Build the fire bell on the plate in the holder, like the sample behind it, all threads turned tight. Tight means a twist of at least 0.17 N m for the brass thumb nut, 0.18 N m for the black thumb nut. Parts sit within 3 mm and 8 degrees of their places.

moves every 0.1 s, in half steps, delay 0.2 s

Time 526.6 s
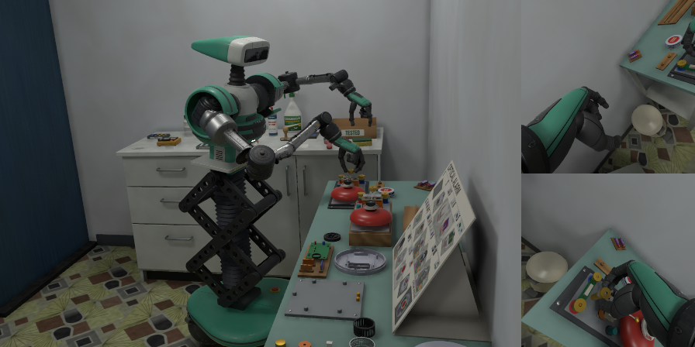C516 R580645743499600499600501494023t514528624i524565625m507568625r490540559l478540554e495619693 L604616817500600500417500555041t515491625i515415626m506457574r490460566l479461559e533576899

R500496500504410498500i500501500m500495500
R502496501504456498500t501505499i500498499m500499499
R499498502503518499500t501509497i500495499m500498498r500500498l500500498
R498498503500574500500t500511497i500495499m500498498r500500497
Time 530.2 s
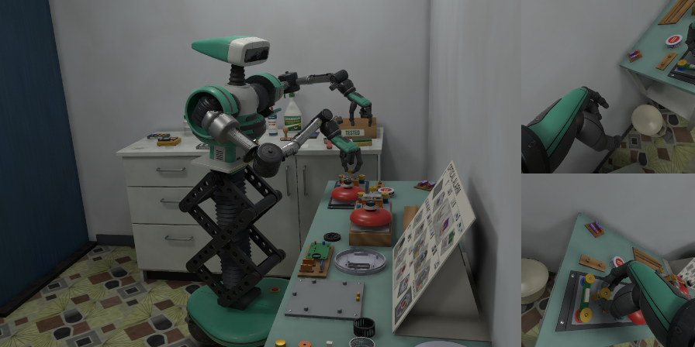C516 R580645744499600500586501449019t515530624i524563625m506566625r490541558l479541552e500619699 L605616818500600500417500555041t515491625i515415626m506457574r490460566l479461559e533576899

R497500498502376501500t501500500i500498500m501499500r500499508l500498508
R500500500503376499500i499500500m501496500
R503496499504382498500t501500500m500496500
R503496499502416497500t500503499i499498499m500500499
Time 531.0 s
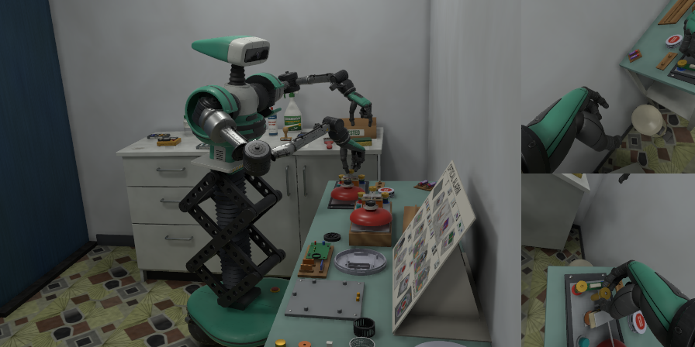C516 R580645743499600499579501561019t515530624i524564625m506565624r490540564l479539559e492613685 L605616817500600500417500555041t515491625i515415626m506457574r490460566l479461559e533576899

R501498503500624500500m500496499r500500497
R501498503498626499500l501500498e544516556
R502498501498624499500t502509497m500497499r500500498l500500498
R502498501498594499500t501504499i499497499m500498499r500500499l500500499
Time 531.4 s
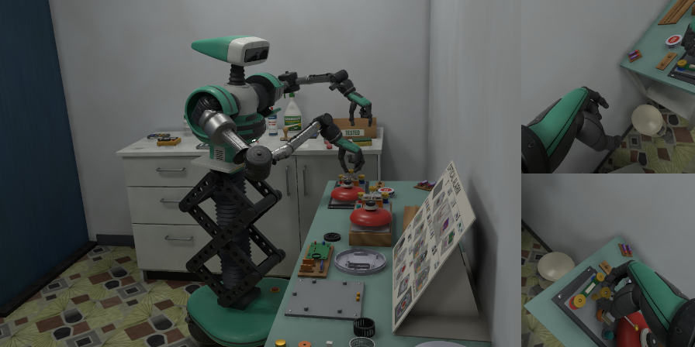C516 R580645744499600500599501489018t514531624i524563625m507564624r490540561l479539555e492618690 L604616817500600500417500555041t515491625i515415626m506457574r490460566l479461559e533576899

R502498501498548499500t501500500i500501500m500501500r500500501l500500501
R500498500497482501500t501500500i500502500m500501500e494490484
R498498499499422502500t501499500i500503500m500502500
R498500499500388500500t500498500i500503500m500503500
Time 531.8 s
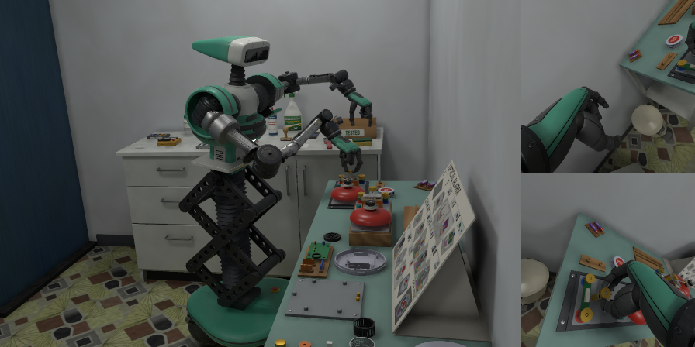C516 R580645744500600500581500442020t513529624i524564625m507565624r490540560l479539555e500620701 L605616818500600500417500555041t515491625i515415626m506457574r490460566l479461559e533576899

R498500499501378498500t501500500i500499500m500501501r500500505l500500504
R498498499501378498500t501504500i500496500m500502501
R501498498501380498500
R501496498503410499500i500501500
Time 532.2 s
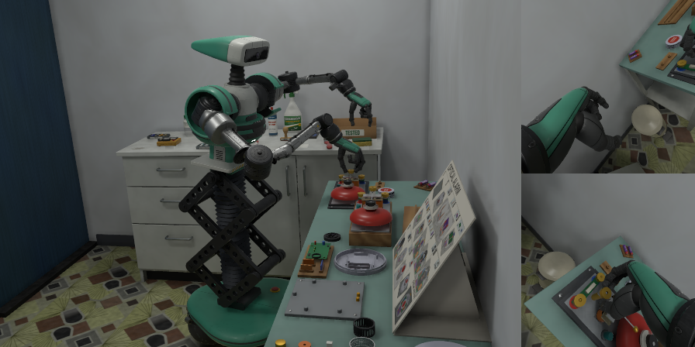C516 R580645744499600499599501513023t515529624i524565625m507567625r491540564l479539557e493617690 L604616817500600500417500555041t515491625i515415626m506457574r490460566l479461559e533576899

R503496499504452498500i499499500m500498500
R500498500503512499500t500507498i499497499m499495499r500501498l500500498
R499500502500568500500t500511496i499494498m499493498r500500497
R499500502499604502500l501500497
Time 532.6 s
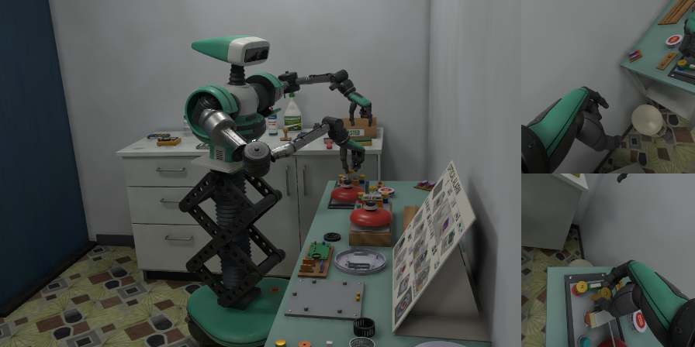C516 R580645743499600500582501557019t516531624i523564625m506566625r490540566l479539559e491614686 L605616817500600500417500555041t515491625i515415626m506457574r490460566l479461559e533576899

R502500501500618500500t502511497i499493498m500495498r500500497
R502498501500624500500r500500497l501501498e539516553
R502498501498624499500l500500498
R502498501498598499500r500500497l500500498
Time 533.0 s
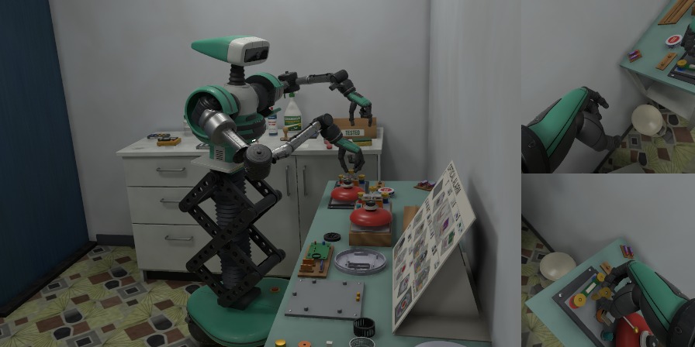C516 R580645744499600500600501493017t515532624i524563625m506565624r491540562l479539556e492617689 L604616818500600500417500555041t515491625i515415626m506457574r490460566l479461559e533576899

R500498500497552501500
R498498499497518501500m500496499r499500497l500501498
Rt504509498i499495499m500497499r499501498l500501498
Rt504511497m500496499
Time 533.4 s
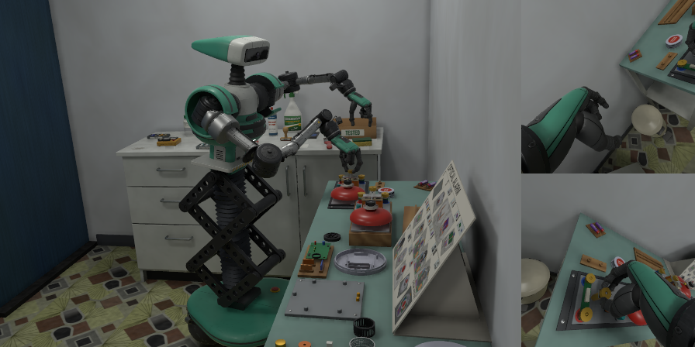C516 R580645744500600500581500441017t514532624i524562625m506565624r491540559l479540553e500619701 L605616818500600500417500555041t515491625i515415626m506457574r490460566l479461559e533576899

Ri499494499r500501499l500501499
Rt501506498i499497499m500498499
R501500498500502500500t499500500i500500499m500500499r500499500l500500501
Rt500499500i500501500m500501500r500499501l500499501
R498498499502500501500t500499500i500502500m500502500
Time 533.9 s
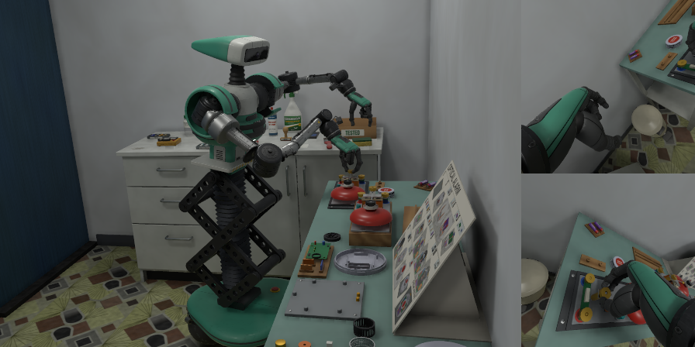C516 R580645744500600499581500441017t515532624i524563625m506565625r490541557l478541552e501619701 L605616818500600500417500555041t515491625i515415626m506457574r490460566l479461559e533576899

R498500499502472501500t500498500i500503500m500503500
R500500500500426500500t500497500i500503500m500503500e467490445
R498500499500390500500t500498500
R497498498500376500500t500497500i500502500m500500501r500500502l501500502
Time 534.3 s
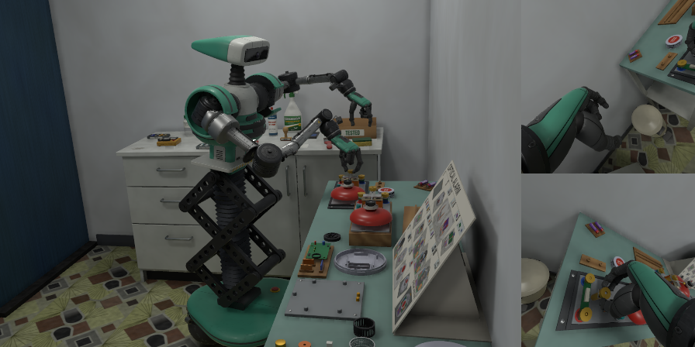C516 R580645744499600500584501446021t514530624i524565625m506567625r490540558l478540553e500619700 L605616818500600500417500555041t515491625i515415626m506457574r490460566l479461559e533576899

R498498499501376498500t501505500i499496500m500496501r500500508l501499507
R500498500503378499500t501505500
R503498499503402499500m500495500
R503498499504448498500t500501500i500501500m500499499
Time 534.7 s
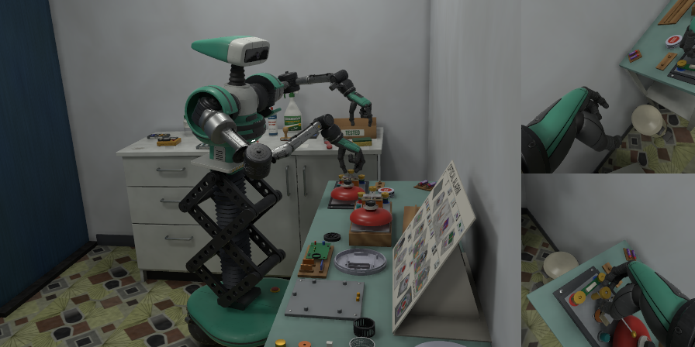C516 R579646743498600499597502523025t514528624i524567625m506568625r490539561l479540555e492615687 L604616817500600500417500555041t515491625i515415626m506457574r490460566l479461559e533576899

Rt500508498i500496499m500496498r500501499l500500499
R500498500501496498500t500519493i499491497m500492496r500500497l500500497
R500498500500510500500t501527490i498487496m500488495l501500497
R501498503500538500500t501525490r500500497
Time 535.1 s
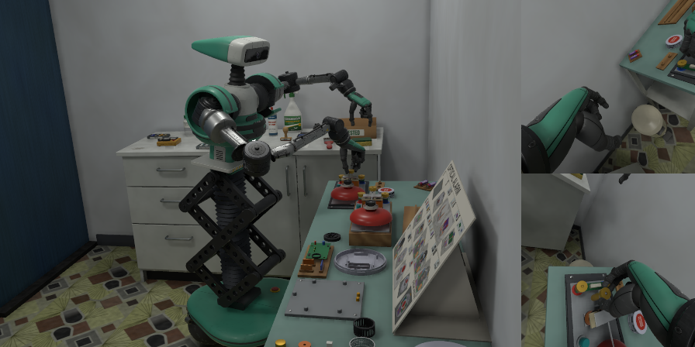C516 R580645743499600500578501562019t517530625i524564625m506564625r490540566l479539559e492613685 L604616817500600500417500555041t515491625i515415626m506457574r490460566l479461559e533576899

R501498503500564500500i498488496m499488495r500500497l501501497
R501498503500574500500t502525490
R501498503500576500500r500500497l500500498
R502498504500574500500m500487495r500500497l500500498e519508525
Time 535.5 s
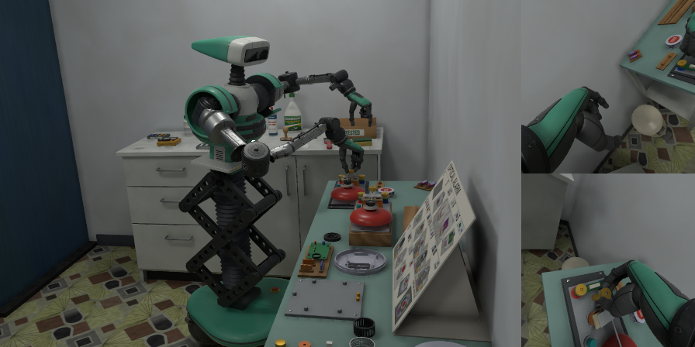C516 R580645744499600500590501543015t515532624i523561625m506564625r490540562l479539556e491614685 L604616817500600500417500555041t515491625i515415626m506457574r490460566l479461559e533576899

R502498504500574500500
R503498502500576500500
R503498502500576500500t507525490i499492497m499486494r500501498l500501498
R503498502499574502500
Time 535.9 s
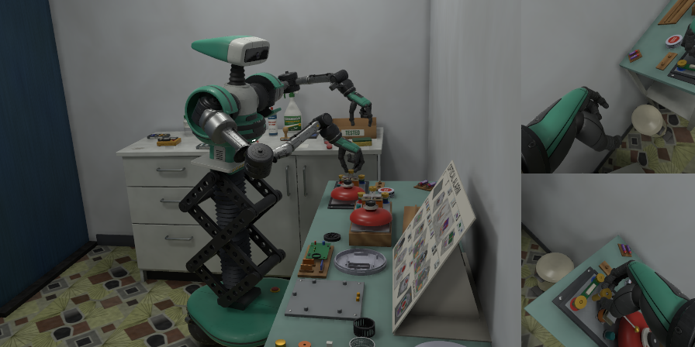C516 R580645744500600500599500486015t513532624i523560624m507564625r490540558l479540553e495617692 L604616817500600500417500555041t515491625i515415626m506457574r490460566l479461559e533576899

R503498502499562502500
R502498501499534502500t509525490r499502499l500501499e522496524
R500498500500512500500
R500500500500502500500
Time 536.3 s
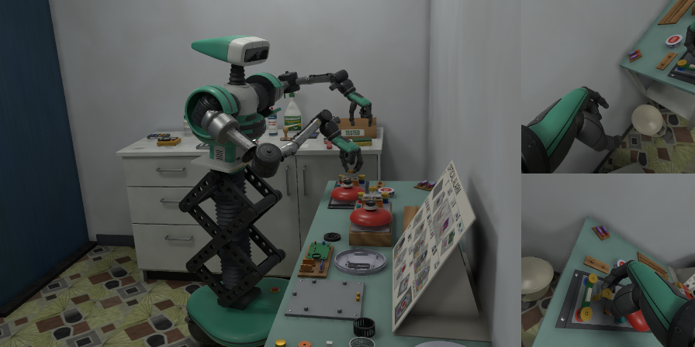C516 R580645745500600500582500443014t512532624i524559624m506565625r491541557l478541551e501619701 L605616817500600500417500555041t515491625i515415626m506457574r490460566l479461559e533576899

hold
R498498499t505514496i499497499m499491497
R496498495500504500500t500501500i500499500m500499500
R496500492t500499500i500501500m500501500
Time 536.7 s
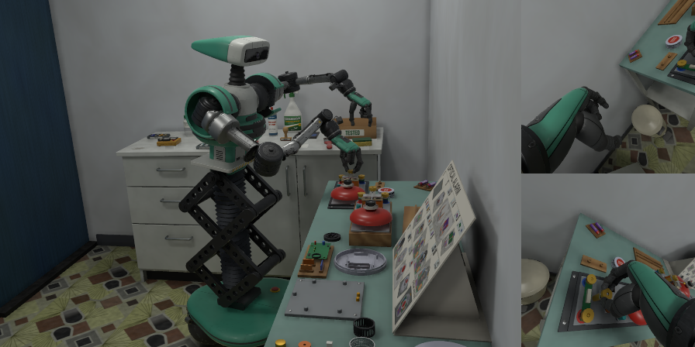C516 R580645745500600500581500442015t513532624i524559624m506565625r490542556l478542551e501618701 L604616817500600500417500555041t515491625i515415626m506457574r490460566l479461559e533576899

R496500495499500502500t500499500i500501500m500501500
R496500495499476502500t500499500i500502500m500502500
R498500496501430503500t500498500i500502500m500502500
R498502496502394501500t500496499i500504499m500504499
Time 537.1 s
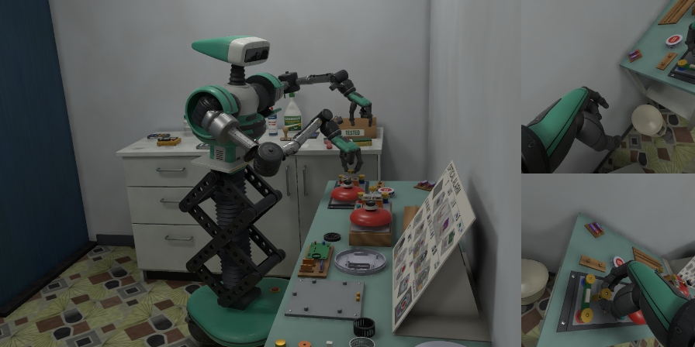C516 R580645744499600499584500445020t513530624i524562625m506567626r490542556l478542551e501618699 L605616818500600500417500555041t515491625i515415626m506457574r490460566l479461559e533576899

R497500498503378499500t500496499m500501499e448478430
R497498501501376498500t502500500i499503501m500494500r500498510l501497509
R500496500501380498500t502499501i499504502m500496501
R500498500503398499500t502499501i500504501m500495500
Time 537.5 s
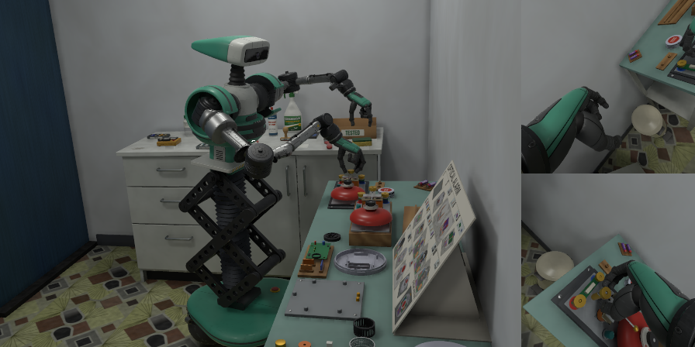C516 R580645743498600499598502520026t513526623i524566624m507568625r490541558l478541552e492614687 L604616817500600500417500555041t515491625i515415626m506457574r490460566l479461559e533576899

R501498498504440498500t501502500i499500500m500499499
Rt502513497i499493498m499493497r500500499l500501499
Rt502523493i499488497m499490496r500500497l501500497
R499498502500506500500t502525491i499487496m499488495l501500497
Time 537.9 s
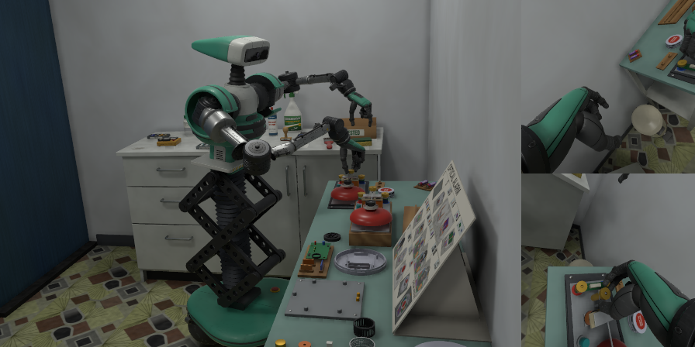C516 R580645743499600499578501562024t515527624i523568625m506564625r490540566l479539560e492612685 L605617817500600500417500555041t515491625i515415626m506457574r490460566l479461559e533576899

R501498503500532500500i499490497r500500497l501500497
R499498504500560500500t503523492m500488495r500500497
R499498504500574500500l500500498
R499498504500576500500t506523492i499492498r500500497l500500498
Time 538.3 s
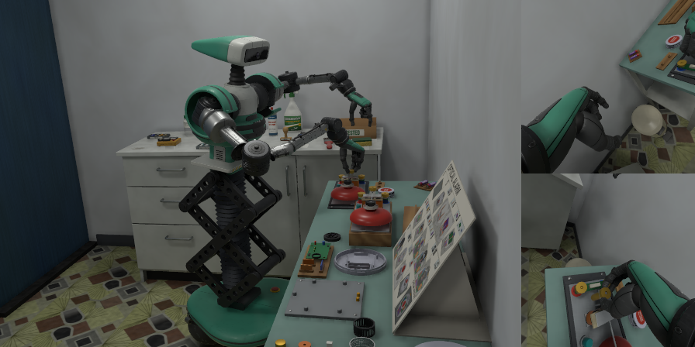C516 R580645743499600499586501551016t513531623i523562624m506563624r490540562l479539556e491612685 L605616817500600500417500555041t515491625i515415626m506457574r490460566l479461559e533576899

R501498503500574500500t506516495i499497500m499489496l500501498
R502498501500574500500t507518494i499497500m499487495r500501497l500501498
R502500501500576500500t508521492i499496498m499485493l500501498
R503500502500576500500t509523492i499494498m499484493r500501498e538506544
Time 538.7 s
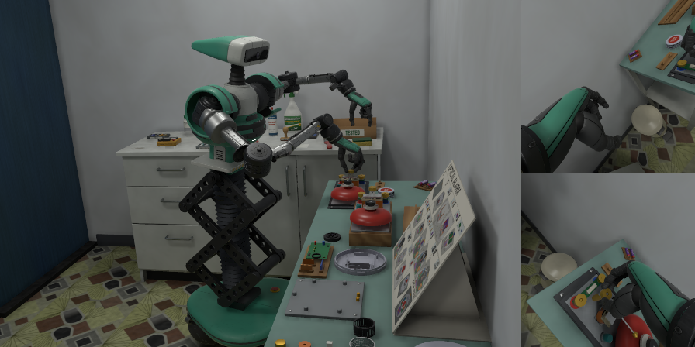C516 R580645744499600500600501495016t511532623i523560624m506565625r490540559l479540553e494616689 L605616818500600500417500555041t515491625i515415626m506457574r490460566l479461559e533576899

R503500502499576502500r500501498l500501499
R503498502499566502500t512523491l500501499
R502498501500540500500t514523491r500501499l500501499
R500498500500516500500
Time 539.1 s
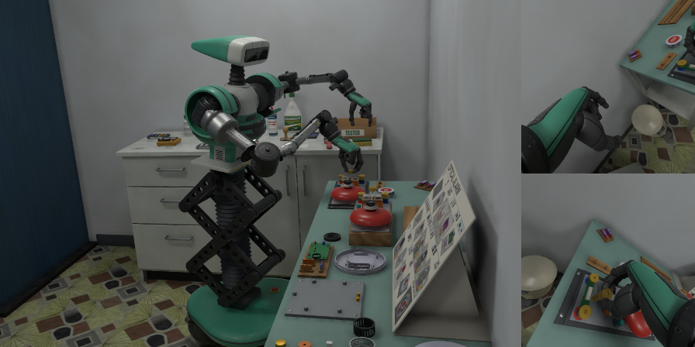C516 R580645745499600500587501451014t508532623i524559624m506565625r490541557l478541552e499617696 L604616817500600500417500555041t515491625i515415626m506457574r490460566l479461559e533576899

hold
Rt516523491m499483492r499501500
R501500498t511515496i499497499m500489496r500501500
R498500496500504500500t503504499i500499499m500497499r501500500
R496500492500506500500t500499500i500501500m500501500r500499500
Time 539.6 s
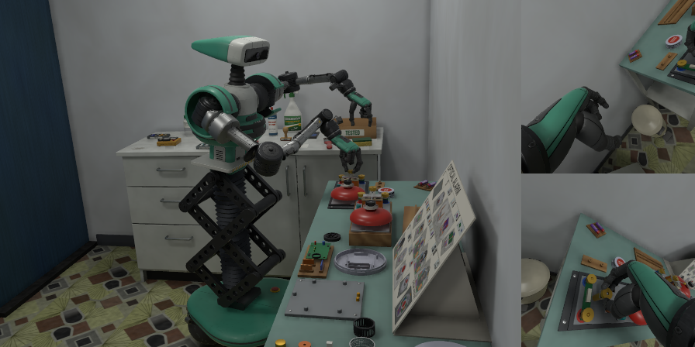C516 R580645745499600500581500442014t508532623i524559624m506565625r490542556l478542551e501618700 L604616817500600500417500555041t515491625i515415626m506457574r490460566l479461559e533576899

R497500493499502502500t500499500i500502500m500501500
R497500493499484502500t501498500i499502500m500501500
R497500493500442500500t501498500i499503500m500502500
R495500497500400500500t501497500i499503500m500503500e453486430
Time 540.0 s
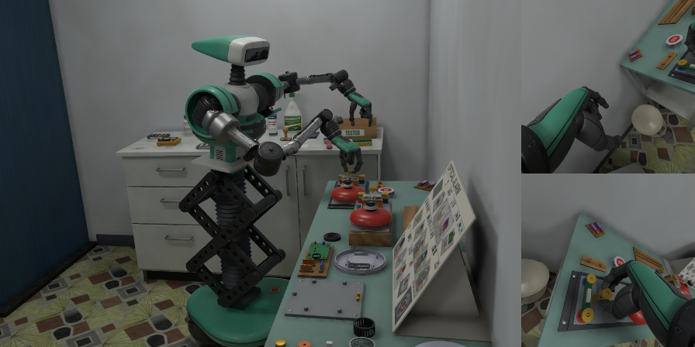C516 R580645744499600500581500442019t507530623i525561624m506567626r490542556l478542551e501618700 L605617818500600500417500555041t515491625i515415626m506457574r490460566l479461559e533576899

R497500498500378500500t500497500m500502500
R498498499502376501500t507503501i500504501m500495499r500499510l501498509
R500498500503380499500t507503501
R500496500504392498500t506504501m500494500
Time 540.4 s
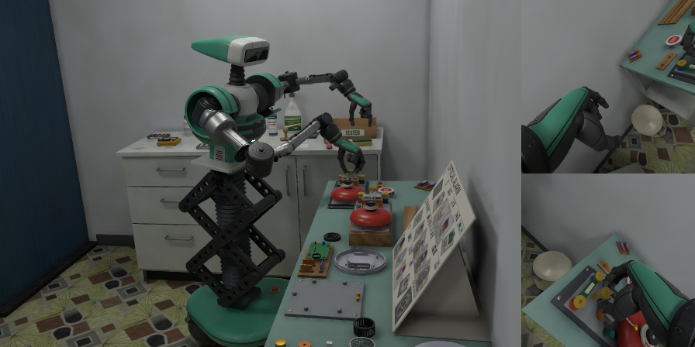C516 R580646743498600499600502506025t508527623i524565624m506569626r490541556l478541551e494615689 L604616817500600500417500555041t515491625i515415626m506457574r490460566l479461559e533576899

R500496500504432498500t502503500m500498500
Rt501504499i500498500m500498499
R498500503501494498500t501514496i499493499m500494497r500500497l500500498
R498500503501502498500t502523492i498488497m500490495
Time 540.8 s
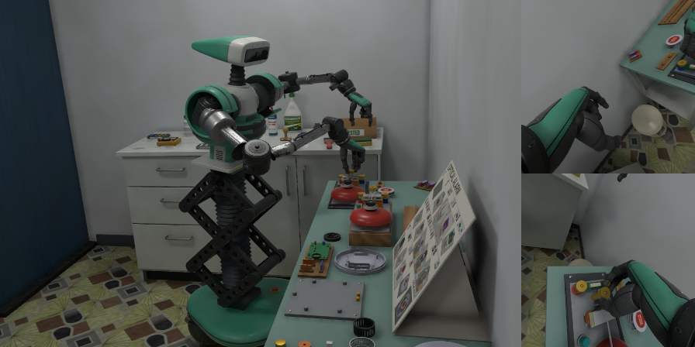C516 R580645743499600499579501562020t515531624i524568625m506564626r490541566l479539560e492612685 L605616817500600500417500555041t515491625i515415626m506457574r490460566l479461559e533576899

R499498504500526500500t502524491i499489497m500489495r500500497l501500497
R499498504502554501500t502525491i499489497m500487495r500500497l501501497
R498498506500572500500
R501498506500576500500t504525490r500500497l500500498
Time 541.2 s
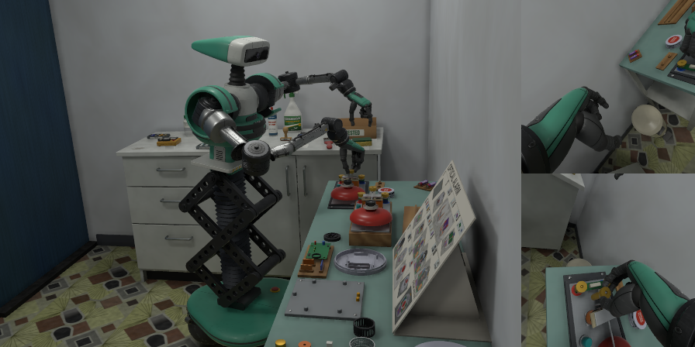C516 R580645743499600499585501553016t514533624i524564625m506563625r490540563l479540557e491612684 L604616817500600500417500555041t515491625i515415626m506457574r490460566l479461559e533576899

R501498506500576500500t507524490m499486494r500500497l500500498e517508521
R502498504500576500500t510524490i498492497m499485493l500500498
R502498504498576499500t513524490r500501497l500501498
R504498505498578499500t515524491l500501498
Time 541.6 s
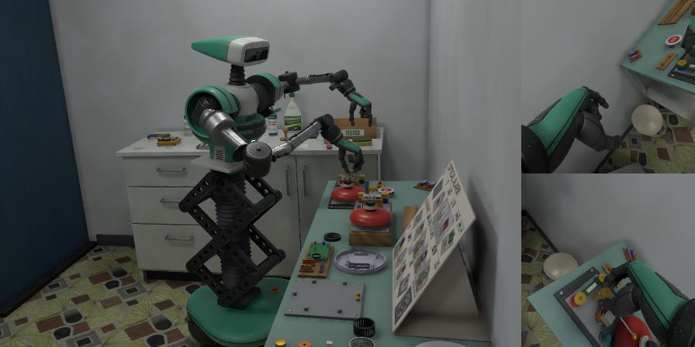C516 R580645744499600500600501498014t506534623i524561624m506564625r490540559l479540554e493615688 L604616817500600500417500555041t515491625i515415626m506457574r490460566l479461559e533576899

R503498507500578500500t518524491m499484493
R503496509500572500500t519524491m499487495r500501499l500501498e541504554
R503496509500548500500
R504496512t513523492i498489497
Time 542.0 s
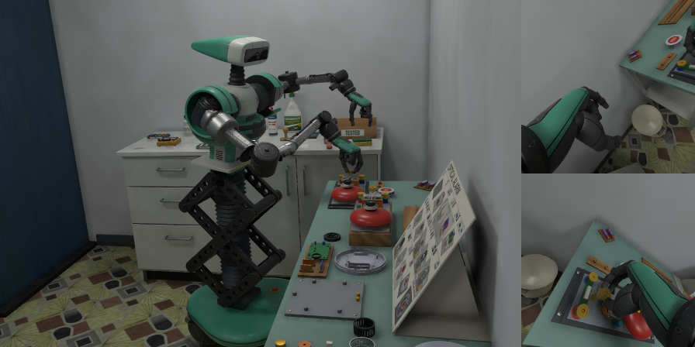C516 R580646743499600500586501449010t504536622i524562624m507560624r490541557l478541552e500617697 L604616817500600500417500555041t515491625i515415626m506457574r490460566l479461559e533576899

Rr499501499
hold
hold
R502496511501498498500t513513496i498494498m500495498r500499502l500499501
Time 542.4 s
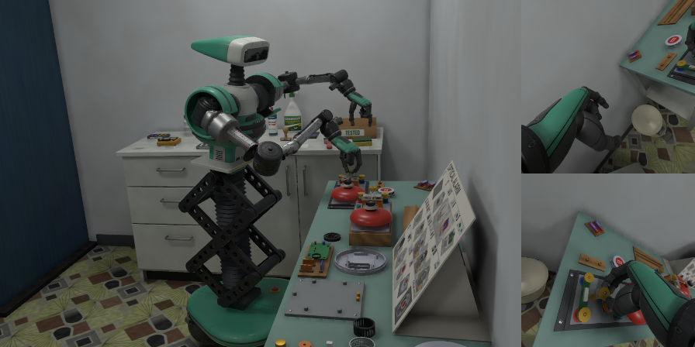C516 R580646743499600500581501441007t503539621i524562625m505559624r490543556l478542551e501617699 L604616817500600500417500555041t515491625i515415626m506457574r490460566l479461559e533576899

R501496510501496498500t511498501i499501500m501504500r500499503l501498505
R502496508500494500500t509488502i500507500m501509501r500498508l501498508
R503496509500494500500t510486503i500507501m501510501r500499505l501498506
Rt512488502i500506500m500508501l500499504
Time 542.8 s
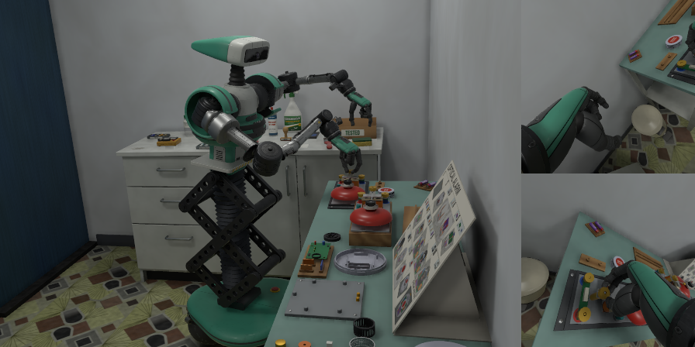C516 R580646743499600500582501443016t506533623i523565625m506563624r490541560l479540555e501617698 L604616817500600500417500555041t515491625i515415626m506457574r490460566l479461559e533576899

Rt506494501i500502500m500503500r500500502
Rt502499500l500500502
Rt499501500i500499500m500499500r500500502
Rt498502500r500500502
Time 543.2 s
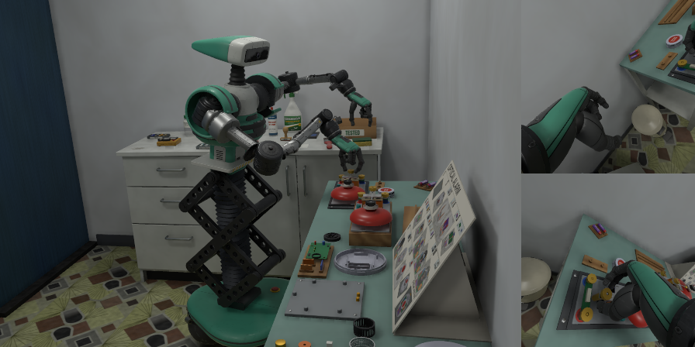C516 R580645744499600500583501445032t517523624i524570625m506570625r490540564l478539559e501617699 L605616818500600500417500555041t515491625i515415626m506457574r490460566l479461559e533576899

hold
R498500499
R498502499
hold
hold
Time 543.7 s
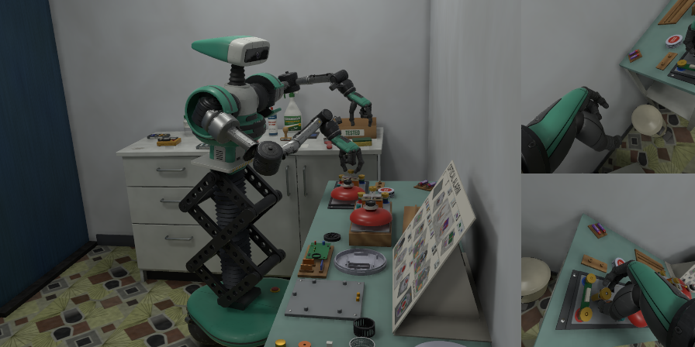C516 R580645744499600500583500444030t515525624i524569625m506570625r490540566l478539560e501617699 L605616818500600500417500555041t515491625i515415626m506457574r490460566l479461559e533576899

hold
R499478497
R497460493500498500500
R494464477500488500500
R490486457500480500500
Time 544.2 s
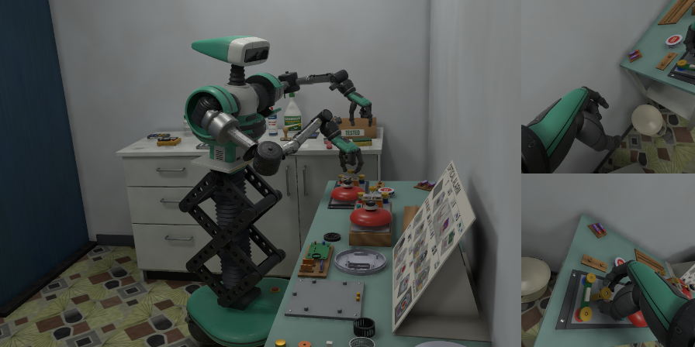C516 R580644744499600500583501444030t515525624i524569625m506570625r490540566l478539560e501617698 L605616817500600500417500555041t515491625i515415626m506457574r490460566l479461559e533576899

R488504439500472500500
R485516432500468500500e440496439
R484522430500466500500e434494440
R486526438500470500500e438496449
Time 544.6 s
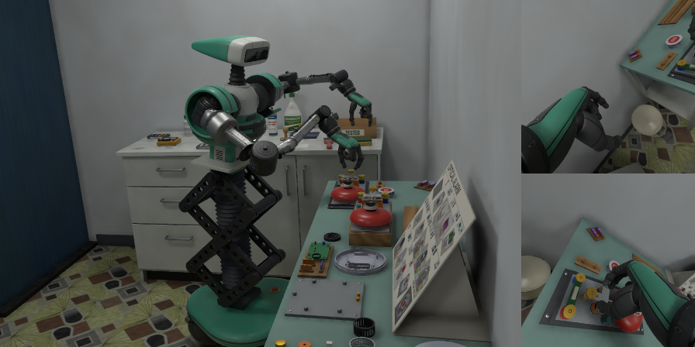C516 R578641735499600500591501458030t515525624i524569625m506570625r490540566l478539560e493615688 L605616817500600500417500555041t515491625i515415626m506457574r490460566l479461559e533576899

R489534459500480500500
R494536479
R499526494
R501510498500500500500
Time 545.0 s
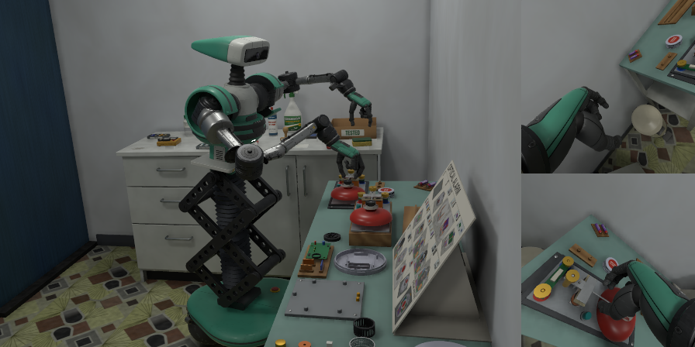C516 R576647724499600499597501475030t515525624i524569625m506570625r490540566l478539560e484615681 L604616817500600500417500555041t515491625i515415626m506457574r490460566l479461559e533576899

hold
hold
R504500498
R509500497
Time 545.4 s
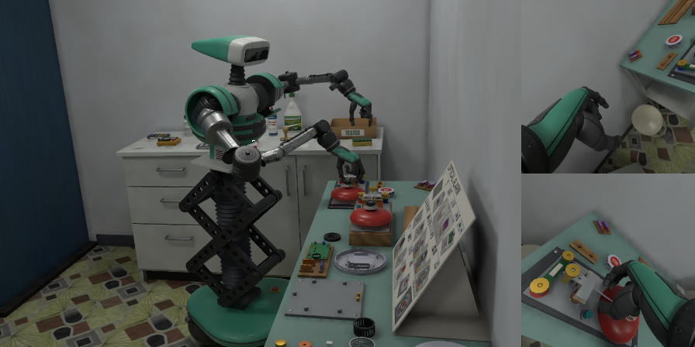C516 R576649723499600499597501475030t515525624i524569625m506570625r490540566l478539560e483616681 L605616817500600500417500555041t515491625i515415626m506457574r490460566l479461559e533576899

R514500497
R514498497
R514498497
R512498496
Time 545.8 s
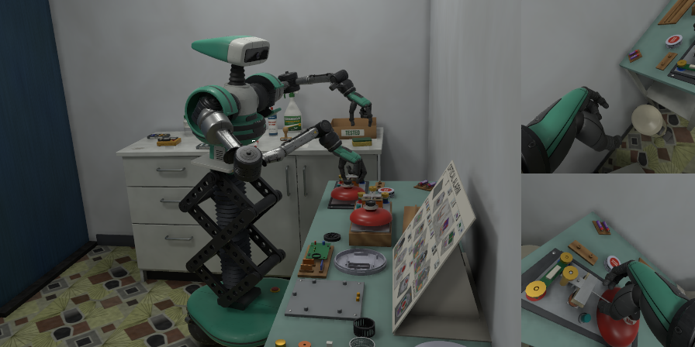C516 R578649723499600499597501475030t515524625i524569625m506570625r490540566l478539560e485616682 L605616817500600500417500555041t515491625i515415626m506457574r490460566l479461559e533576899

R514500497
R514500497t501505499
R511498498
R504498498t501510499
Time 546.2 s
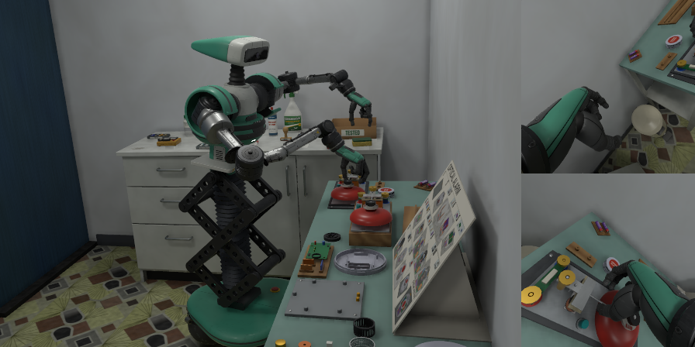C516 R580649722499600499597501475036t514518625i524569625m506570625r490540566l478539560e486615682 L604616817500600500417500555041t515491625i515415626m506457574r490460566l479461559e533576899

R496498499501500498500t501512498
R487500501t501514498
R482500502t501513498
R482498505t501511498
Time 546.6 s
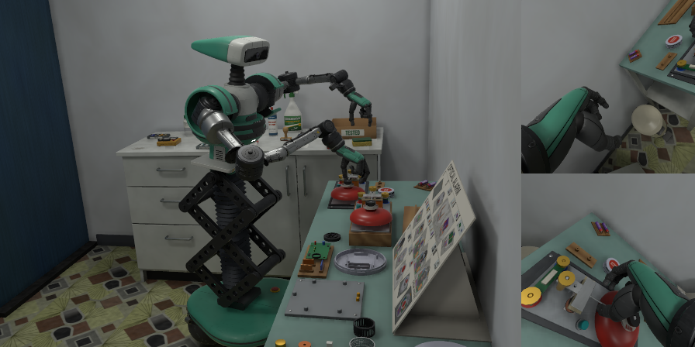C516 R579649722499600500597501475033t515521625i524569625m506570625r490540566l478539560e485616682 L604616817500600500417500555041t515491625i515415626m506457574r490460566l479461559e533576899

R488498504t501508498
Rt501505499
Rt500502500
Rt500501500
